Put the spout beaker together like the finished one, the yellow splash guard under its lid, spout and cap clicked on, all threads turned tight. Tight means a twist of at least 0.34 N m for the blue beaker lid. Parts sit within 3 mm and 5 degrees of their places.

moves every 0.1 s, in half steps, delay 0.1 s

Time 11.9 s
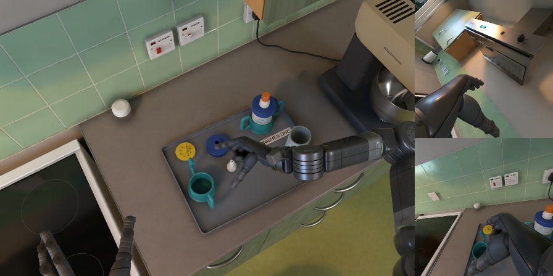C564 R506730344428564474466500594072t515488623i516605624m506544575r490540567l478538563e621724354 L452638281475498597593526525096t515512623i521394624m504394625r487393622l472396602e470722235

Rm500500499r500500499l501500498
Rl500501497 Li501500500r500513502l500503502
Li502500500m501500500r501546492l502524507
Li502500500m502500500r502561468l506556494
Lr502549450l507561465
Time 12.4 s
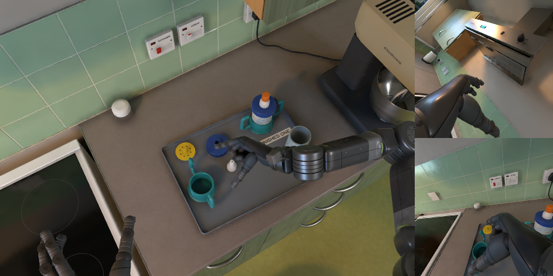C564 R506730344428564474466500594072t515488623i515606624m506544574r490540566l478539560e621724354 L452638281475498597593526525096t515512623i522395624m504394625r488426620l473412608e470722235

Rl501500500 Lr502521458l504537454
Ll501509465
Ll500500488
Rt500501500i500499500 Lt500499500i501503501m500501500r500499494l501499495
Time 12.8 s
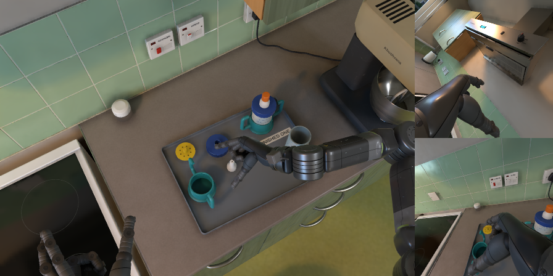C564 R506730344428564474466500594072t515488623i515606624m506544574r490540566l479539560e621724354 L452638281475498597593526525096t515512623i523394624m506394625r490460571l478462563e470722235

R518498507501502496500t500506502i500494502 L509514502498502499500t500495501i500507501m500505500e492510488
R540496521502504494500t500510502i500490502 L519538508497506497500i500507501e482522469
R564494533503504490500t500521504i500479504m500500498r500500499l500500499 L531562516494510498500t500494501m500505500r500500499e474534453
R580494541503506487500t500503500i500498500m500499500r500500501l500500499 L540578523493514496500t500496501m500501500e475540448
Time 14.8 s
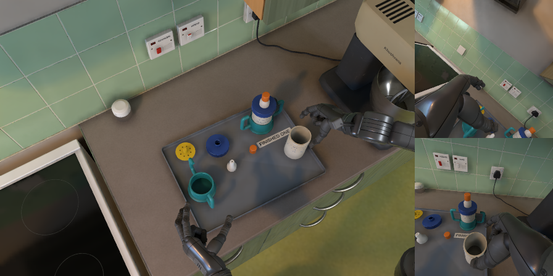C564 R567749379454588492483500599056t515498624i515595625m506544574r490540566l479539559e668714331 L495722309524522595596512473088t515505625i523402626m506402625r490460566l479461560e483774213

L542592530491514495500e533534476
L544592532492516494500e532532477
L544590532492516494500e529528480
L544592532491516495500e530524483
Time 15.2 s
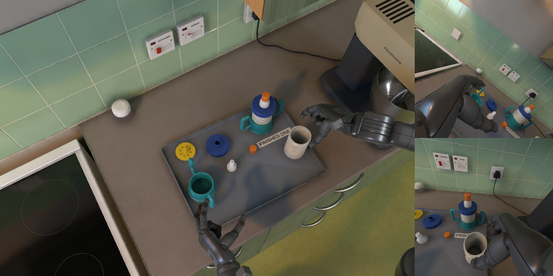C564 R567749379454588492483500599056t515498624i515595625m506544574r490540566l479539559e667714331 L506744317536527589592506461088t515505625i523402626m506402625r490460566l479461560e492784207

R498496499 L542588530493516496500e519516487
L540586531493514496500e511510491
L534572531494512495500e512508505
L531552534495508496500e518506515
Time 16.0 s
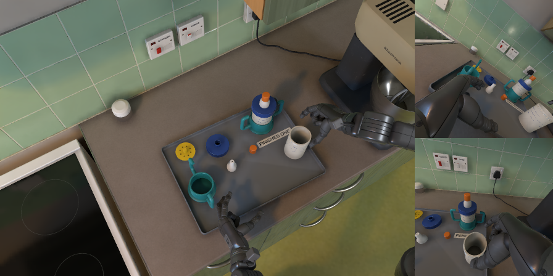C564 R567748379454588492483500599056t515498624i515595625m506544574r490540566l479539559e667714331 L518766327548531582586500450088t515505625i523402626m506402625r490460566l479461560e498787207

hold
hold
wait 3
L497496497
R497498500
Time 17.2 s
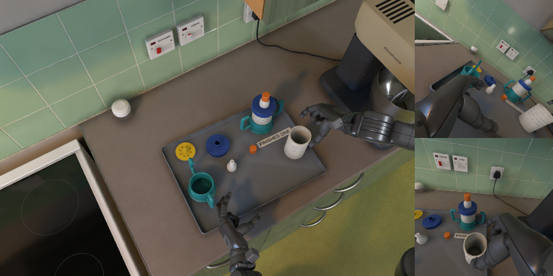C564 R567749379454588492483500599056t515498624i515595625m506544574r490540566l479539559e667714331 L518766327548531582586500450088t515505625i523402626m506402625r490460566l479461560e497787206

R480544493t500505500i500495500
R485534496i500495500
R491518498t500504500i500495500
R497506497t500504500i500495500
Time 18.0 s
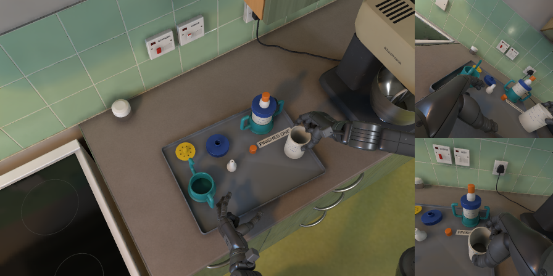C564 R563758378454588492483500599042t515507624i515584625m506544574r490540566l479539559e665715333 L518766327548531582586500450088t515505625i523402626m506402625r490460566l479461560e497787206

Rt500506500i500494500m500500499r500500499
Rt501513499i501487499m500500497r500500497l500500497
Rt501519499i502482498l501500497
Rm500500497r500500497
R495496496t500519499i501481498m500500497r500500497l501501498
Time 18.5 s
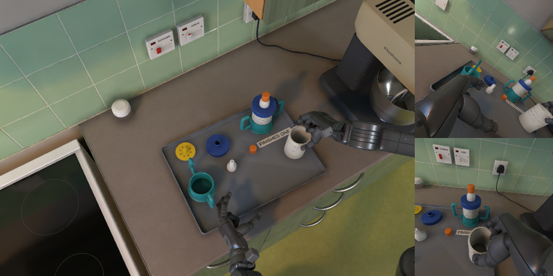C564 R563758378454588492483500599040t515508624i515582625m506544572r490540563l479539557e665715333 L518766327548531582586500450088t515505625i523402626m506402625r490460566l479461560e497787206

R486490486500496500500m500500497l501500498
R472484471500492500500t501519498m500500497r500500497l500500498
R453488453500488500500m500500497r500500497l500500498
R438494437500484500500
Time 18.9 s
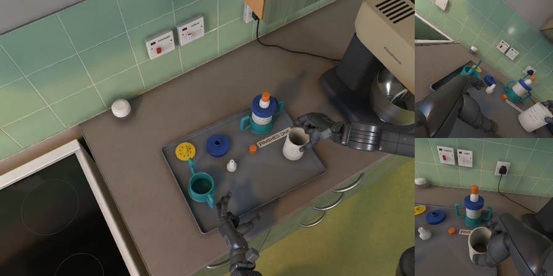C564 R561756376454588491480500598039t514508625i515582625m506544568r490540561l479540555e664715334 L518766327548531582586500450088t515505625i523402626m506402625r490460566l479461560e497787206

R430500431500482500500m500500497r500501497l500501498
R427500428500482500500
R428500427500480500500
R430500428500480500500m500501498r499501499l500501499
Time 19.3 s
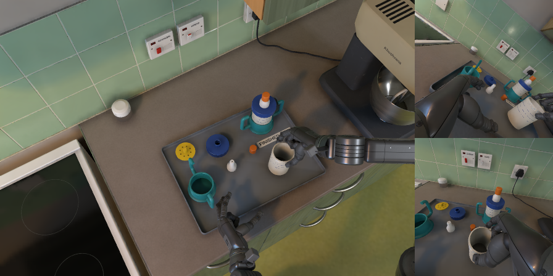C564 R545756360456588484467500594039t514509624i515582625m506544565r490541557l479541552e652720343 L518766327548531582586500450088t515505625i523402626m506402625r490460566l479461560e497787206

R434500432500482500500e439514532
R437500435500484500500
R447498445500486500500r500502499
R456502456500488500500
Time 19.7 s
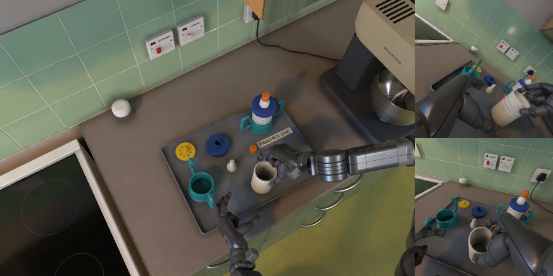C564 R532757346458588479455500589040t514509624i515582625m506545563r490542556l478542551e639723350 L518766327548531582586500450088t515505625i523402626m506402625r490460566l479461560e497787207

R472506471500492500500
R484510482t501514499i501486499
R493508489500498500500t500505500i500495500
Rt500499500i500501500r500499500
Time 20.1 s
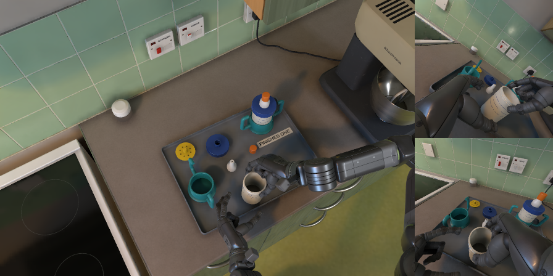C564 R526758341459588477451500587040t515509624i515582625m506545563r490543556l478542551e634725351 L518766327548531582586500450088t515505625i523402626m506402625r490460566l479461560e497787207

Ri500501500
Rt499498500i500501500
Rt500498500i500502500
Rt500494500i500506500m500500502r500500501l500499501
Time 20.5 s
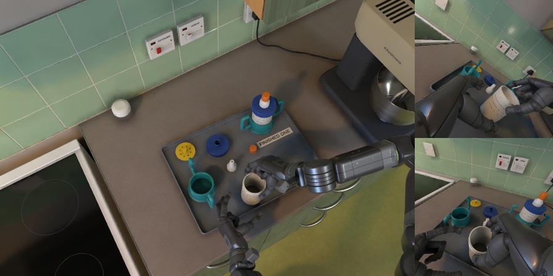C564 R526759340459588477450500587043t515507624i515585625m506545563r490542556l478542551e634725351 L518766327548531582586500450088t515505625i523402626m506402625r490460566l479461560e497787207

Rt500493500i500508500m500499505r500499502l500500503
Rt500495500m500500506r500498506l500499504
Rm500500506r500499504l501497504
Rm500500506l501498504
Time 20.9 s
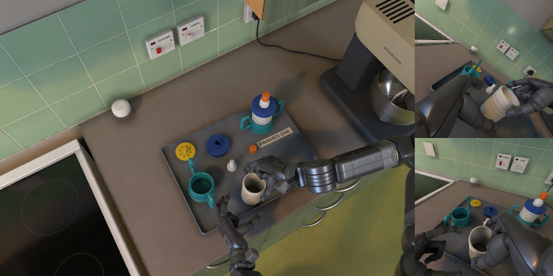C564 R526759340459588477450500587053t514500624i514593625m506544568r490541560l478541555e634725351 L518766327548531582586500450088t515505625i523402626m506402625r490460566l479461560e497787207

Rr500500502l501499504
Rm500499503
Rr500500502
Rr500500502
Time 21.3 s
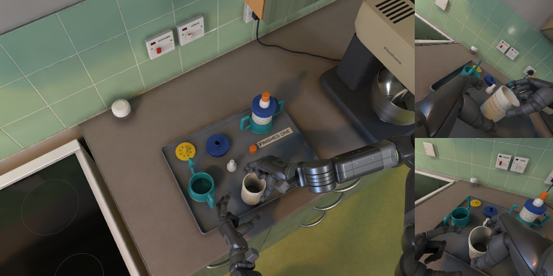C564 R526759340459588477450500587053t515500625i514593625m506543574r490541563l479539559e634725351 L518766327548531582586500450088t515505625i523402626m506402625r490460566l479461560e497787207

R500494500r500500502
R507472504r500500502
R512446510499500502500t501502500i501498500r500500502
R502430520497500503500t501508500i501492500
R482430531496500507500t500511500i500489500
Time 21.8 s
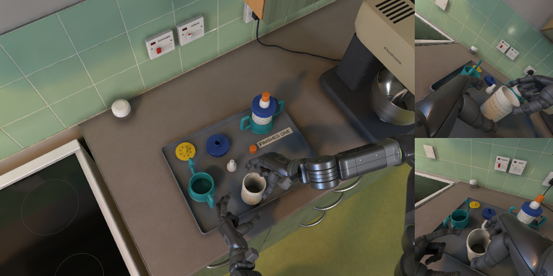C564 R528751342459588476450500587051t515501625i515592626m506543574r490540566l479539559e636722351 L518766327548531582586500450088t515505625i523402626m506402625r490460566l479461560e497787207

R449454549495500509500t500511500i500489500e463492510
R425480562495500509500t500511500i500489500e443500515
R413496570495500509500t500510500i500488500
R415500570495500509500t500509500i500489500
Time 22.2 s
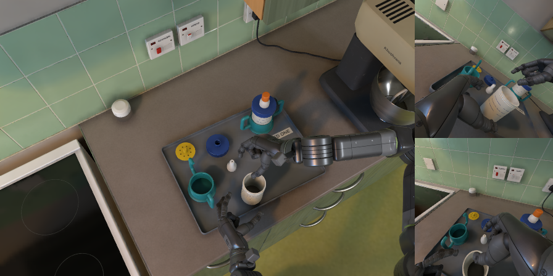C564 R518743352454585474450500587033t515513625i515579626m506543574r490540566l479539559e629721353 L518766327548531582586500450088t515505625i523402626m506402625r490460566l479461560e497787206

R415500570495502509500t500509500i500494500
R414500572497502510500t500500499i500497499
R415504570497500510500t501506499i501491498m500500499r500500498l500500499e425510502
R415512570497500510500t500502500i500499500m500501500r499500500l500500501e423508498
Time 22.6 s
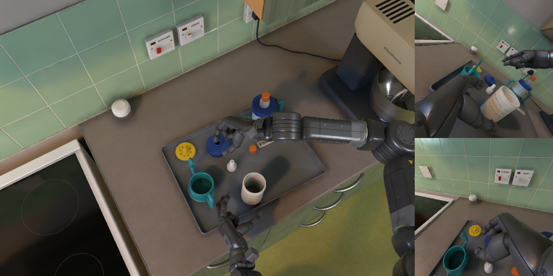C564 R500743367449581470450501587018t515523624i515569625m506543574r490540566l479539559e614724355 L518766327548531582586500450088t515505625i523402626m506402625r490460566l479461560e497787207

R422530562497502510500t500506499i500496499r500500499l500500499
R435554553497502510500t499500501i499504501m500500501r500500501l500500501
R460580532497502510500
R483594511495502509500
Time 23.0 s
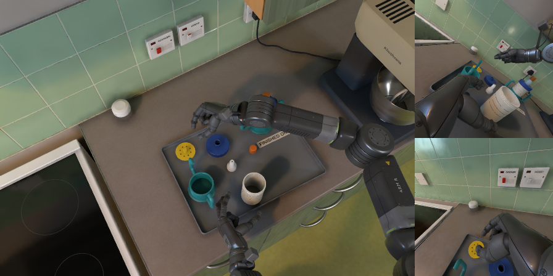C564 R483751382443575467450500587014t515526624i515567625m506544574r490540566l478539559e597730353 L518766327548531582586500450088t515505625i523402626m506402625r490460566l479461560e497787207

R490588497498502506500
R486568488499500504500
R489538488500500503500
hold
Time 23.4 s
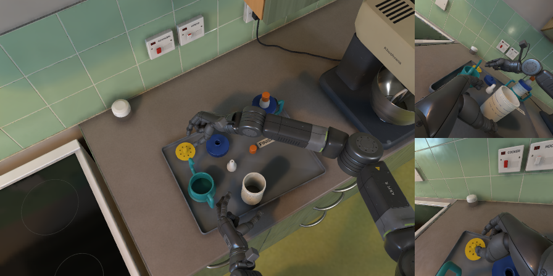C564 R480767382440572465450500587016t515525625i515568625m506543574r490540566l478539560e596737352 L518766327548531582586500450088t515505625i523402626m506402625r490460566l479461560e497787207

hold
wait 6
R501496496
hold
hold
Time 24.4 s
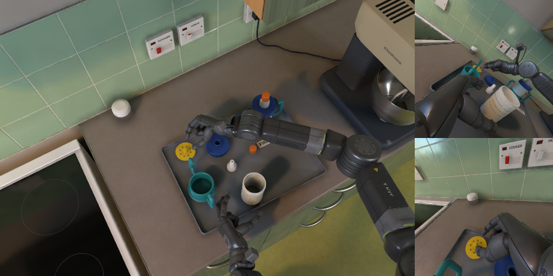C564 R480769381440572466450500587016t515525625i515568625m506543574r490540566l478539560e596738352 L518766327548531582586500450088t515505625i523402626m506402625r490460566l479461560e497787207

hold
R489518488
R477536481t500505500i500497500e480512493
R474542478t500508500i500495500e478514492
R480528486i500495500
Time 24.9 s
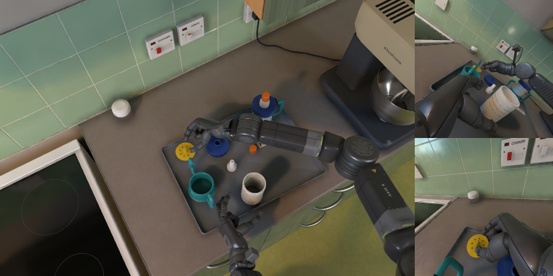C564 R477774379440572465450500587013t515527625i515567626m506543574r490540566l478539560e593740351 L518766327548531582586500450088t515505625i523402626m506402625r490460566l479461560e497787207

R489516491t500507499i500494500
Rt500506499i500494500
Rt500505500i501494500
Rt500501499i500498499
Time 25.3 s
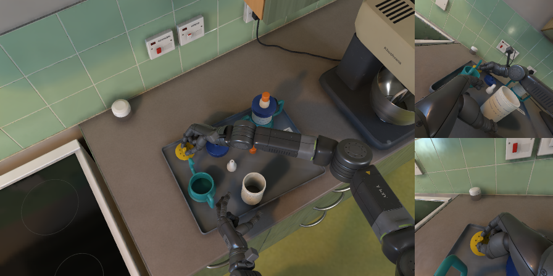C564 R474777378440572466450500587003t515534624i515562626m506543574r490540566l478539560e591741350 L518766327548531582586500450088t515505625i523402626m506402625r490460566l479461560e497787207

Rt501505498i501494498m500500499r500500499l501500499
Rt501509496i502490496m500500497r500500497l501500497
Rt501511496i502489496
Rm500500497r500500497l501500497
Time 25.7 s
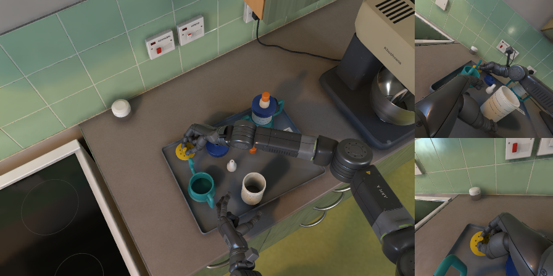C564 R475777378440572466450500587002t515535624i516560625m506543573r490540565l479539559e591741350 L518766327548531582586500450088t515505625i523402626m506402625r490460566l479461560e497787207

R501492496m500500497r500500497l501500497
R500468497m500500497
R501440498m500500497r500500497l500500498
R501414498m500500497r500500497l500500498
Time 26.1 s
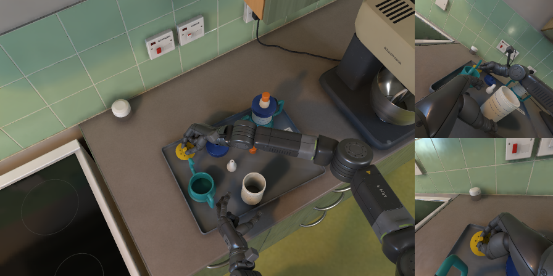C564 R475775378440572465450500587001t515535624i516559625m507544569r490540561l479539555e592740350 L518766327548531582586500450088t515505625i523402626m506402625r490460566l479461560e497787207

R500398497
R501390496m500500497r500501497l500501498e497450510
R504390493e498450509
R516394484m500500497e511454509
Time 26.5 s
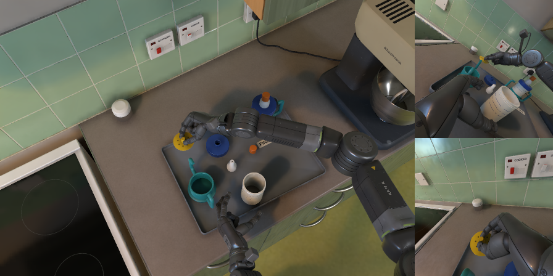C564 R475756378440572466450500587001t515535624i516559625m507544566r490540558l479539553e592732352 L518766327548531582586500450088t515505625i523402626m506402625r490460566l479461560e497787207

R532402474e528458510
R555422460t502510497m500501498r499501499l500501499
R572444448
R583470441
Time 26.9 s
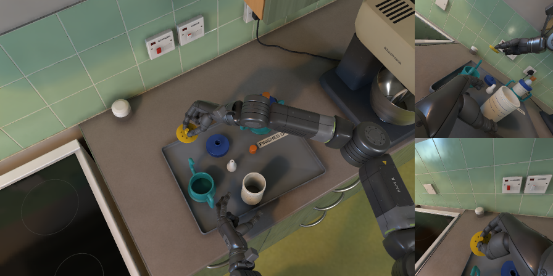C564 R483735372440572466451500587001t515535624i516559625m507544563r490541557l478541551e602723355 L518766327548531582586500450088t515505625i523402626m506402625r490460566l479461560e497787207

R587486437r500502499l500501500
R588498433
R588498433
R588500435e594490487
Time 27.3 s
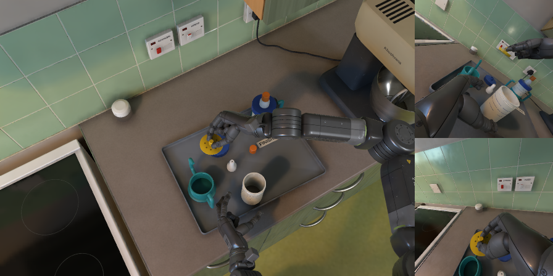C564 R499732361439572466451499587002t515535624i516559625m507545563r490543556l478542551e616723355 L518766327548531582586500450088t515505625i523402626m506402625r490460566l479461560e497787207

R588502435
R586508434
R583518439
R561538455
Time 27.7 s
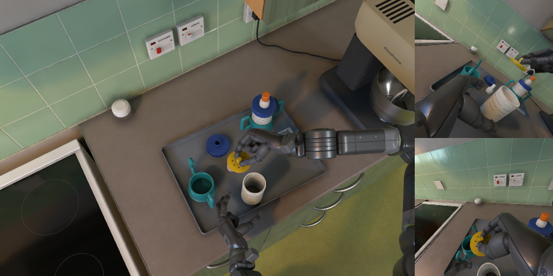C564 R520733346439572466451500587002t515535624i516559625m507545563r490543556l478542551e639721350 L518766327548531582586500450088t515505625i523402626m506402625r490460566l479461560e497787207

R537556471
R516560484
R502548494
R497528497
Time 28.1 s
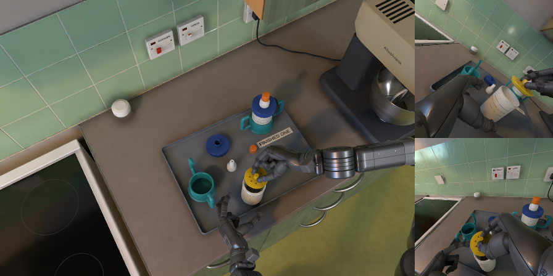C564 R527743341440572466451500587002t515535624i516559625m507545563r490543556l478542551e646722347 L518766327548531582586500450088t515505625i523402626m506402625r490460566l479461560e497787207

R498510499
hold
hold
hold
hold
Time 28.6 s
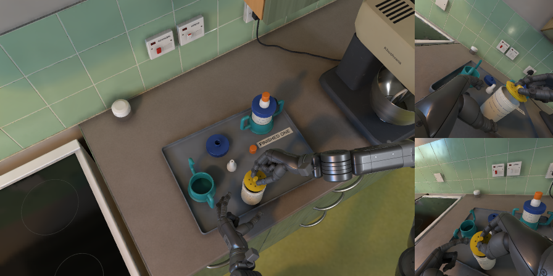C564 R527747341440572466450500587002t515535624i516559625m507545563r490543556l478542551e646722346 L518766327548531582586500450088t515505625i523402626m506402625r490460566l479461560e497787207

R498498499
R497498500
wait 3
R498506496
R497512495
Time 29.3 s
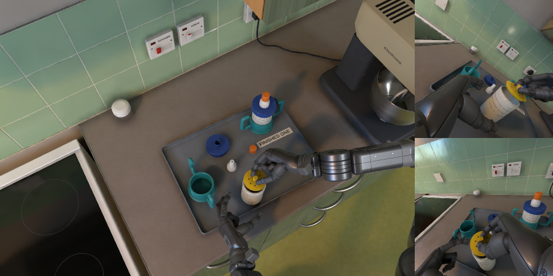C564 R527747341440572466450500587002t515535624i516559625m507545563r490543556l478542551e646722346 L518766327548531582586500450088t515505625i523402626m506402625r490460566l479461560e497787207

R497518495
R498518496
R500516497
R500510497t502508498i501493498
